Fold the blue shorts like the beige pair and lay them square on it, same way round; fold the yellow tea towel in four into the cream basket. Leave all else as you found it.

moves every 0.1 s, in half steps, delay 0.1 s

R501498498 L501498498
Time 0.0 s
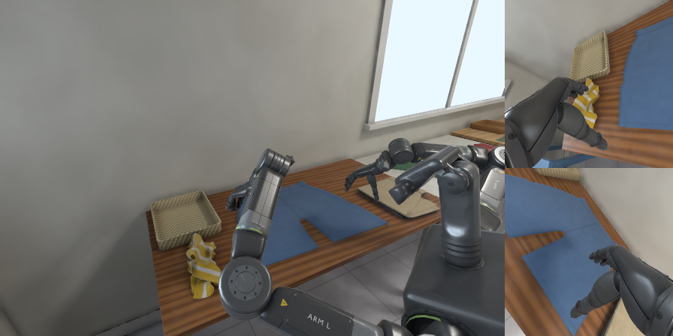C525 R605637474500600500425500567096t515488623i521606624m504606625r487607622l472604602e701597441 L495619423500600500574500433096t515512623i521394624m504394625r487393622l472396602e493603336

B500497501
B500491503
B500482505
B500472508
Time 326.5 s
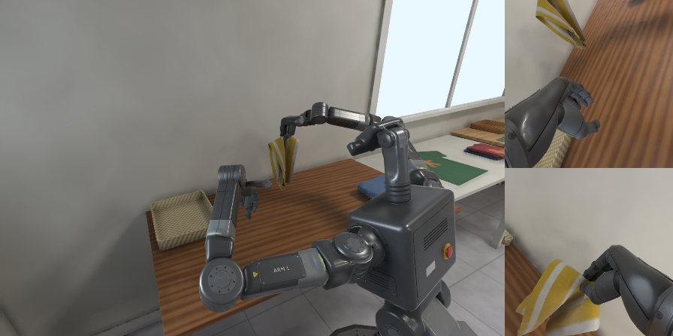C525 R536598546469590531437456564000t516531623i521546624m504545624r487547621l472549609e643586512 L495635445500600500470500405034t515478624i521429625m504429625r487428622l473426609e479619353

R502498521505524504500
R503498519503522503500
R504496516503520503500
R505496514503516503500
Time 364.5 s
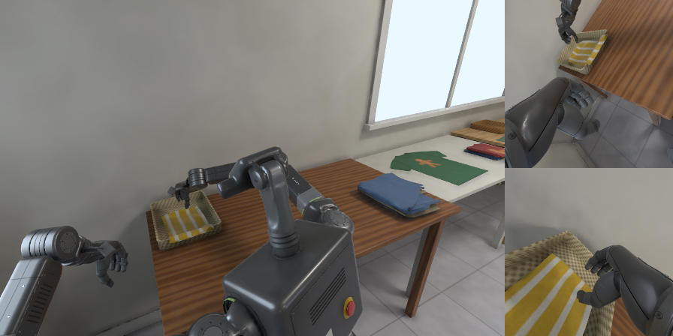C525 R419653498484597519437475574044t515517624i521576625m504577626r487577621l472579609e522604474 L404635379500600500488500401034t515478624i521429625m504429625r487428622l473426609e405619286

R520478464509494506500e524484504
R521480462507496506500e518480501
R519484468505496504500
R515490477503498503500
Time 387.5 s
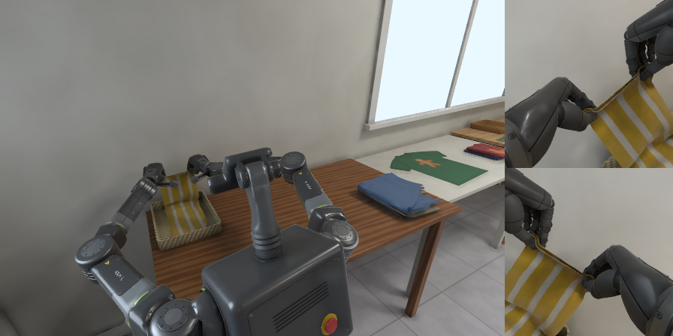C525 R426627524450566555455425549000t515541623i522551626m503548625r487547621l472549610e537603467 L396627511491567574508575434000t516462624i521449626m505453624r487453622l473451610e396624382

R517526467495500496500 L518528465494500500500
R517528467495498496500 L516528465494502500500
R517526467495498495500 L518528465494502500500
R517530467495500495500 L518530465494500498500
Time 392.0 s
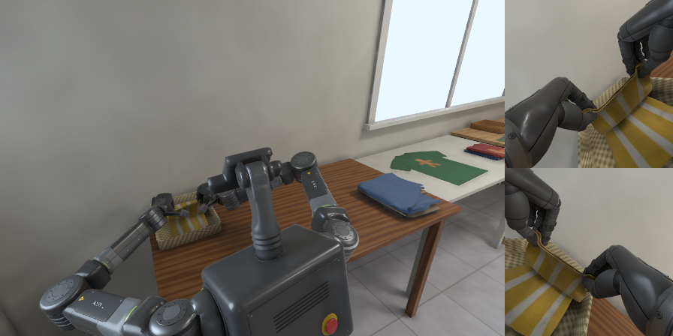C525 R439651495458579545447438558000t515541623i522551626m503548625r487547621l472549610e548605469 L410651482493578562509562422000t516462624i521449626m505453624r487453622l473451610e385637361

R512532478497500495500e498506501 L510532478492502498500
R510530478497500495500 L510532478492502500500
R509530475495500495500 L509532475494500500500
R510530478495500496500 L511532476494500500500
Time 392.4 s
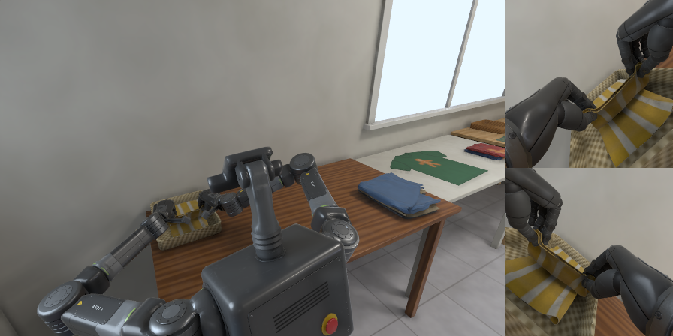C525 R441658491460581543445441560000t515541623i522552626m503548625r487547621l472549610e547606470 L412658478493581558509558419000t516462624i521449626m505453624r487453622l473451610e384639358

R510528480495500496500 L510530478494500498500
R509522484497500497500 L507522481494500500500
R508516488497500497500 L506518485
R507510489 L505512489496500499500
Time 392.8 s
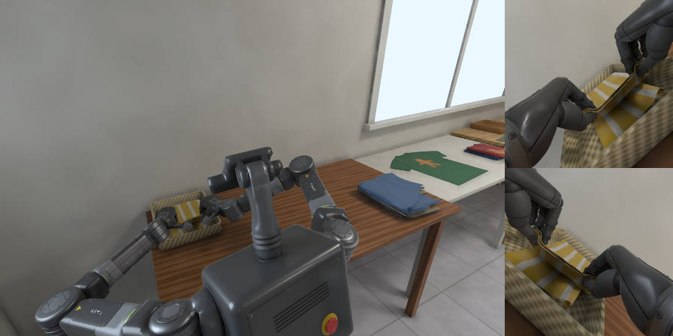C525 R442664487462583541444444562000t515541623i522552626m503548625r487547621l472549610e547609470 L413663474493583555509555417000t516462624i521449626m505453624r487453622l473451610e384642356

hold
R503500497 L501500496
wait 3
Rt505535480i497478489m502489494r500502500l500502500 Lt505462479i497523488m500508495r500498500l499499500
Rt503517492i498492496m501501498r499509501l499507500 Lt502480491i499508495m499497498r500492500l499495500
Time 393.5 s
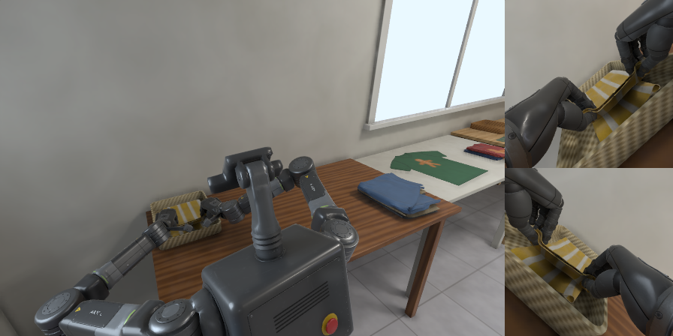C525 R443665486463584540444445562000t515541623i522552626m503548625r487547621l472549610e547610470 L414665473494584554510554417000t516462624i521449626m505453624r487453622l473451610e384642355

Rt501495499i499509499m500512499r499516501l499518501 Lt499502499i500489500m499487500r500485500l498485500
Rt500486501i500515500m500516500r500518501l500518500 Lt499512500i499486500m499486500r500483500l500482500
Rt499483502i500513499m500516500r501511499l501511499 Lt499516502i499486500m500484502r500489500l501489500
Rt499489502i500507500m500508501r501505499l501504499 Lt499511501i500492499m500491501r500494500l501494499
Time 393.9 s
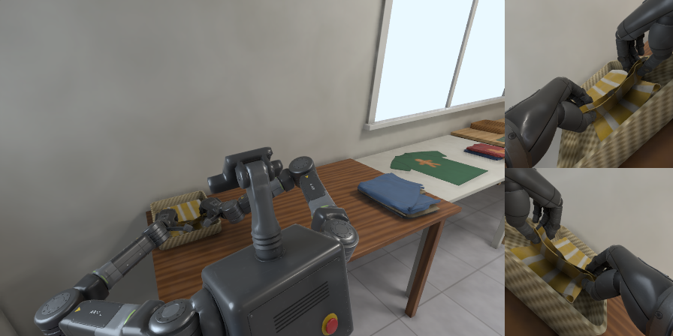C525 R443665486463584540444445562007t516537623i521560625m504559625r487562622l471565610e547610470 L413665473494584554510554417007t516463623i521440626m504441624r487439622l471437610e384642355

Rt500497501i500501500m500502500 Lt500503501i500498500m500497501
Ri500499500
Rt500501500 Lt500499500
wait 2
L503498497
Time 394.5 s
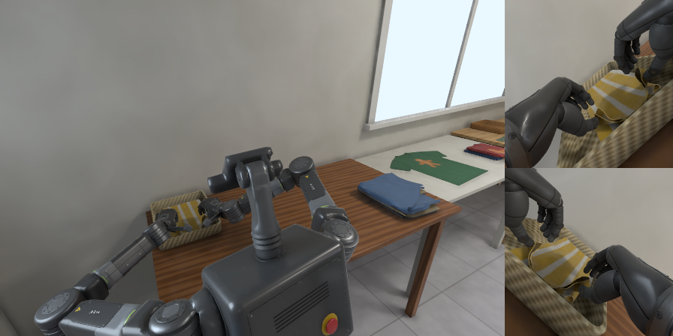C525 R443665486463584540444445562024t515527625i521567625m504567625r488567621l472569609e547610470 L414665473494584554510554417024t515473624i521433626m504434625r487433622l472431609e384642355

R503498497 L504498495
R504496493 L504496493
R505496491e498492499 L505494491
R508494488 L505492489e495494496
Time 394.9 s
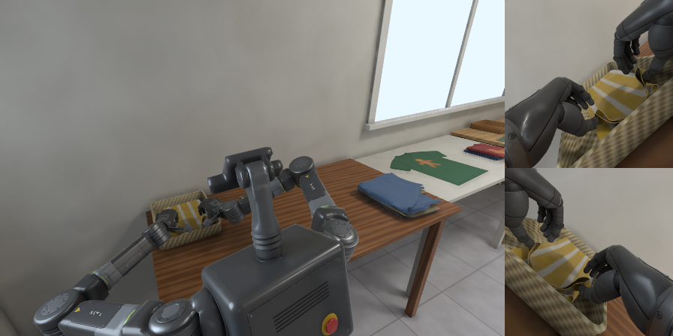C525 R443665485463584540444445562024t515527625i521567625m504567625r488567621l472569609e547610470 L414665472494584554510554417024t515473624i521433626m504434625r487433622l472431609e384642355

R508492486 L508492486e495492495
R509488482 L509488482
R510486480 L512488478
R512486478 L512486478
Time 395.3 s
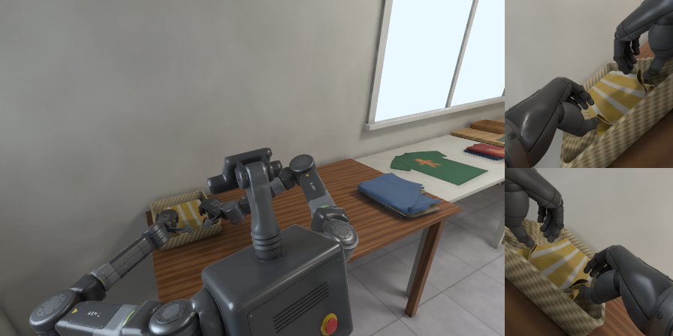C525 R445664483463584540444445562024t515527625i521567625m504567625r488567621l472569609e547608470 L415663469494584554510554417024t515473624i521433626m504434625r487433622l472431609e383641353

R512482480 L512482480
R510478478 L510476480
R510474478 L510472478
R510468478 L512468478
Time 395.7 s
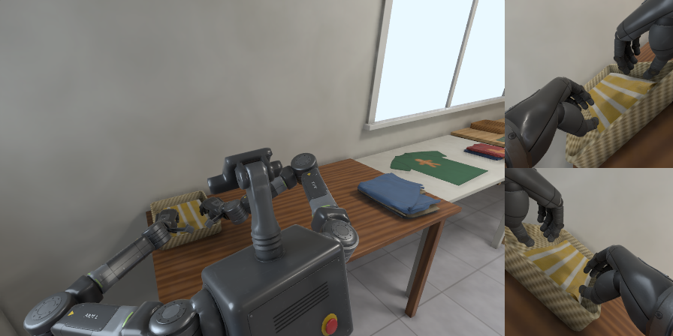C525 R446660479463584540444445562024t515527625i521567625m504567625r488567621l472569609e548606470 L417660465494584554510554417024t515473624i521433626m504434625r487433622l472431609e382640351

R510464480e506474493 L512466480
R509464482 L509464484
R509462484 L509462484
R508466486 L508466486
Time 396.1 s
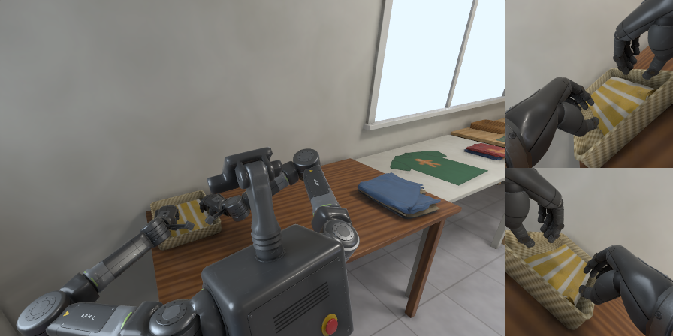C525 R448654475463584540444445562024t515527625i521567625m504567625r488567621l472569609e550602469 L419654462494584554510554417024t515473624i521433626m504434625r487433622l472431609e381637349

R507470489 L508470488
R506478493 L505478491
R504486495 L504486495
hold
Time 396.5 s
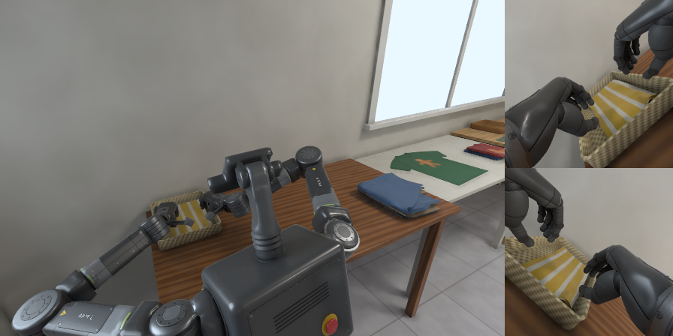C525 R449649473463584540444445562024t515527625i521567625m504567625r488567621l472569609e551599468 L420649460494584554510554417024t515473624i521433626m504434625r487433622l472431609e380634349

hold
hold
R505494497t500497500i500502500m500502500r500503500l500503500 L502494494t500503500i500498500m500497500r500498500l500497500
R510492492t500492500i500508500m500508500r500508500l500509500 L503492488t500508500i500492500m500492500r500492500l500492500
R518488488t500487500i500513500m500513500r500513500l500513500e514488495 L505488483t500513500i500487500m500487500r500488500l500487500
